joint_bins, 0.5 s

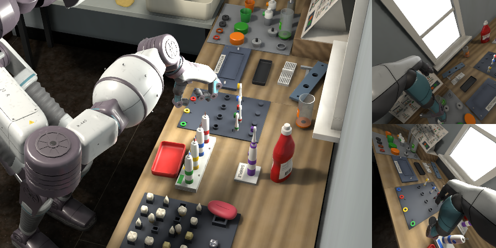R joints 117 22 -93 122 52 -65 53, 551 185 103, -1 -1 -100, 59 81 -1, 30, tips 24 24 135, 24 94 139, 8 55 93. L joints 20 66 56 113 77 -97 3, 513 652 318, 0 0 -100, -100 0 0, 119, tips 21 13 152, 30 -130 154, 6 -130 154. Torso joints 289. Camera 1278 -934 1269, -41 60 -68, 83 55 -2

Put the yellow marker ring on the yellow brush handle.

119 117 119 129 115 134 127 44 128 127 128 129 122 127 128 128 128 128 128 128 128 128 128 128 255 128 128 128 128 128 128 128 128 128 128
